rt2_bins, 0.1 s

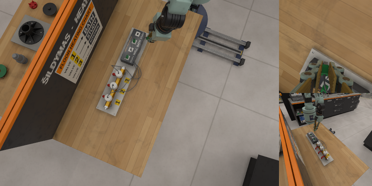R 670 -171 131, -12 -28 -95, 92 34 -21, 17. Camera 1163 -46 1119, -14 -6 -99, -38 93 0

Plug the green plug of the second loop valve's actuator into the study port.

0 126 123 128 118 121 122 245
